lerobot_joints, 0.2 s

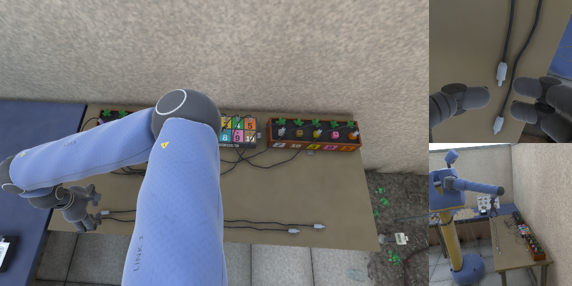R joints 75 2 -113 98 -69 -17 -5, 531 164 65, -2 -1 -100, -98 -19 2, 22, tips 0 -23 158, 15 22 160, -15 22 160. Torso joints 926. Base. Camera 423 -278 927, 40 2 -91, 2 -100 -1
{"j1.pos": 75.5, "j2.pos": 2.4, "j3.pos": -112.7, "j4.pos": 98.4, "j5.pos": -69.5, "j6.pos": -16.7, "j7.pos": -5.1, "grip.pos": 14, "thumb_x.pos": 0.0, "thumb_y.pos": -22.7, "thumb_z.pos": 158.2, "index_x.pos": 15.2, "index_y.pos": 21.9, "index_z.pos": 160.1, "middle_x.pos": -15.2, "middle_y.pos": 21.7, "middle_z.pos": 160.0, "t1.pos": 925.7, "forward.pos": 0.0, "left.pos": 0.0, "turn_left.pos": 0.0}

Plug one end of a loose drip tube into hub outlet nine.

{"j1.pos": 73.7, "j2.pos": 3.6, "j3.pos": -113.2, "j4.pos": 95.5, "j5.pos": -68.6, "j6.pos": -13.9, "j7.pos": -8.7, "grip.pos": 14, "thumb_x.pos": 0.0, "thumb_y.pos": -22.6, "thumb_z.pos": 158.2, "index_x.pos": 15.2, "index_y.pos": 21.7, "index_z.pos": 160.0, "middle_x.pos": -15.2, "middle_y.pos": 22.5, "middle_z.pos": 160.1, "t1.pos": 925.6, "forward.pos": 0.0, "left.pos": -0.1, "turn_left.pos": 0.0}
